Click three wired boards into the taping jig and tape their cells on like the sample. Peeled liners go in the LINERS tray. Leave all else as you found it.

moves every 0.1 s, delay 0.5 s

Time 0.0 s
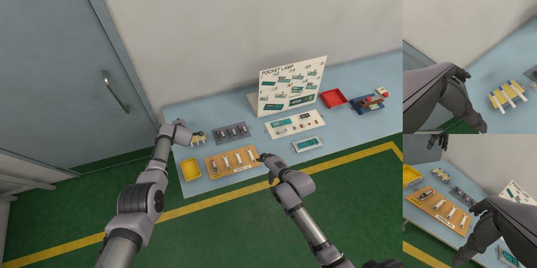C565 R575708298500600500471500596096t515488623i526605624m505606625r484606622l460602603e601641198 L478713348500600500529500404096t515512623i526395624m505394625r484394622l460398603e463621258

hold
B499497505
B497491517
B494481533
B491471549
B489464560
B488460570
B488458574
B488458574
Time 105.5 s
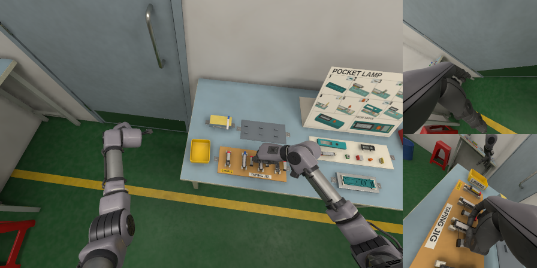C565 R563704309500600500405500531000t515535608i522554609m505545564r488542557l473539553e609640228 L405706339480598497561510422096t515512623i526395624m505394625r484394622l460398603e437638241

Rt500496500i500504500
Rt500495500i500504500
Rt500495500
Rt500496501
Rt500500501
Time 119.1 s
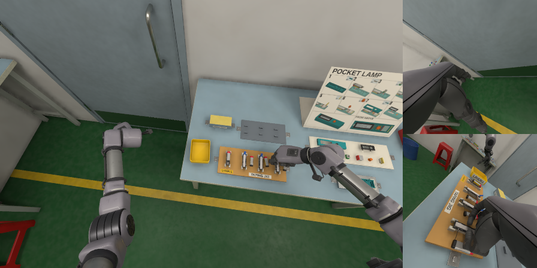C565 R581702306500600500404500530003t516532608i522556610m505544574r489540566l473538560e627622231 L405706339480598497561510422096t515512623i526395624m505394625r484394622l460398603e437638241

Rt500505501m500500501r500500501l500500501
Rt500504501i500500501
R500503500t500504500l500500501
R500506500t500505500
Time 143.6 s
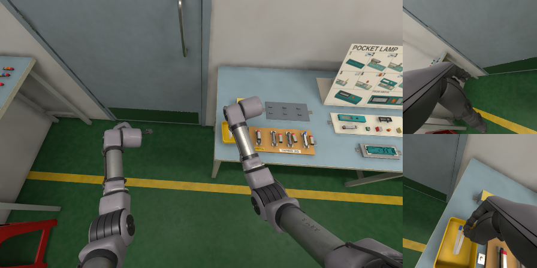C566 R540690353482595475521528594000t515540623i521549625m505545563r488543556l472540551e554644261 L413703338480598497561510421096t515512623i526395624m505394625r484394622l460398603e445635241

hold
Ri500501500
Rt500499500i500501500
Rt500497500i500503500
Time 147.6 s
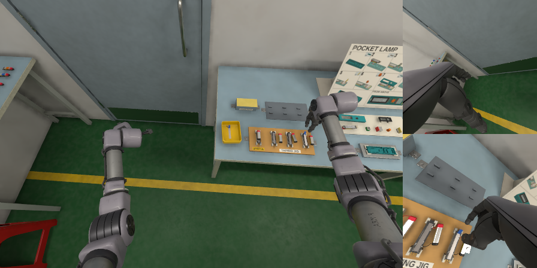C566 R630690348498591458526541588011t515528624i522565626m505544574r489540566l473537559e609628267 L413703338480598497561510421096t515512623i526395624m505394625r484394622l460398603e445635241

R497508496499500500500
R496511495
R497510495
R499509496
R500507497
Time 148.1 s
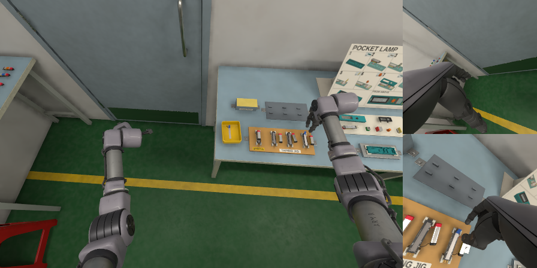C566 R631691348498591458526541588011t515528624i522565626m505544574r489540566l473537559e609628267 L413703338480598497561510421096t515512623i526395624m505394625r484394622l460398603e445635241

hold
hold
R500500500t500503500i500497500
Rt500506500i499494500
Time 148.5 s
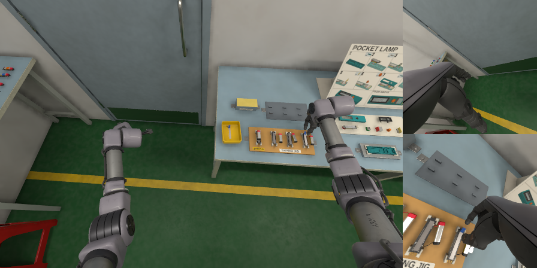C566 R629694346498590457526542587011t515528624i522565626m505544574r489540566l473537559e608629266 L413703338480598497561510421096t515512623i526395624m505394625r484394622l460398603e445635241

hold
Rt500505500i499494500
Rt500504500i499494500
Rt500504500i499494500
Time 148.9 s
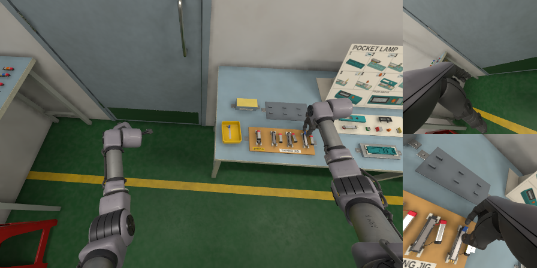C566 R629696345498590457526542587011t515528624i522565626m505544574r489540566l473537559e608630265 L413703338480598497561510421096t515512623i526395624m505394625r484394622l460398603e445635241

Rt500505500i499493499
Rt500505500
Rt500505500
Rt500502499
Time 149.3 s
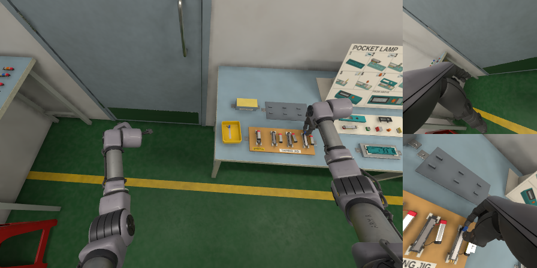C566 R629696345498591458526542587002t515534624i521559626m505544574r489540566l473537559e608630265 L413703338480598497561510421096t515512623i526395624m505394625r484394622l460398603e445635241

Rt501505498i500493498m500500499r500500499l500501499
Rt501509496i499489495m500500497r500500497l500500498
Rt501511496i499488495l500500497
R500499499m500500497r500500497
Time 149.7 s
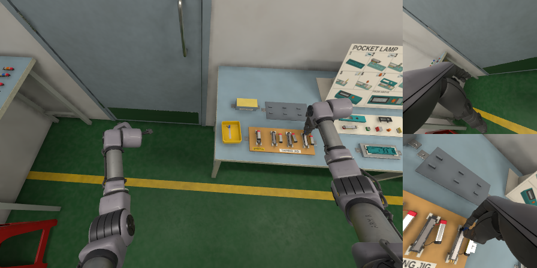C566 R629696345498591458526542587000t515539625i521552626m505544574r489540566l473537559e608630265 L413703338480598497561510421096t515512623i526395624m505394625r484394622l460398603e445635241

R500496498m500500497r500500497l500500498
R500493496t503510497m500500497l500500498
R500489495m500500497r500500497l500500498
R500485494
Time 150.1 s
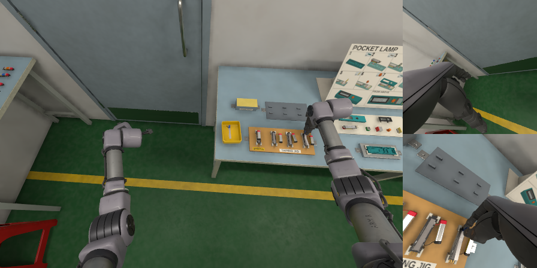C566 R629696345498590457526542587000t515540624i521550625m505544573r489540565l473538558e608630265 L413703338480598497561510421096t515512623i526395624m505394625r484394622l460398603e445635241

R499478494m500500497r500501497l500501498
R496474495500500501500
R486476498501500501500
R474483500501500502500m500501497r500501498l500501498
